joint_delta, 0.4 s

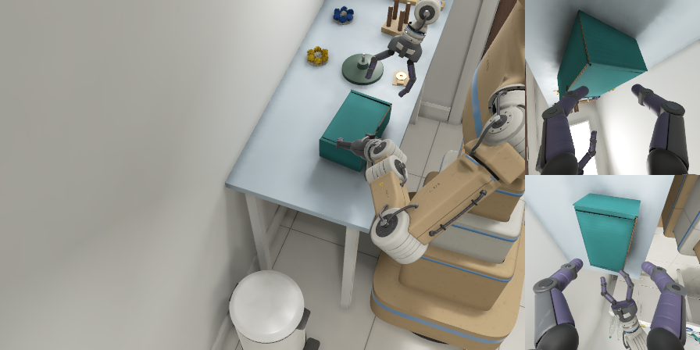R joints 89 30 -101 129 -59 -27 6, 341 -85 193, 28 39 -88, -96 14 -25, 89, tips 0 -53 146, 0 52 147. L joints 45 45 -87 117 -8 -36 -44, 383 85 121, 51 -58 -63, 83 51 21, 65, tips 0 37 146, 0 -44 147. Torso joints 536. Base. Camera 162 1053 1394, 27 -50 -82, -93 -37 -8

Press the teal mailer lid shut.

R499500500500500499500501t500500500i500501501 L538659519568452597543496t500501500i500506500 B500500500
